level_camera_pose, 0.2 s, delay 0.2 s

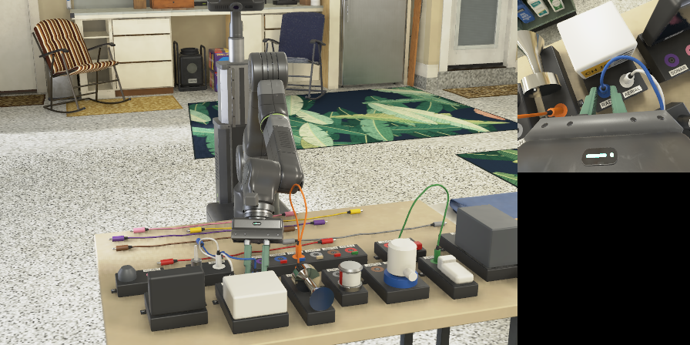R -13 659 1382, -5 82 -58, -100 0 9, 24. Base. Camera 710, 0 30 96, 100 1 0
R497665595495582442400500509024 B500500500

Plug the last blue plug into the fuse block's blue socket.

R497661598496583445400500507024
